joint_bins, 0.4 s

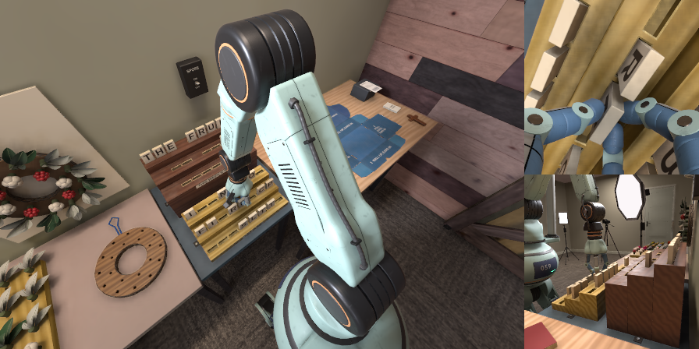R joints 3 32 123 2 17 -5, 386 -21 93, 1 0 -100, 100 0 1, 12, tips 0 -15 146, 11 8 145, -11 8 145. Torso joints 287. Base. Camera 29 164 790, 46 -37 -80, -63 -78 0

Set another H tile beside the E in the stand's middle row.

128 114 129 127 140 129 32 128 139 119 118 122 119 136 121 120 128 128 128 128
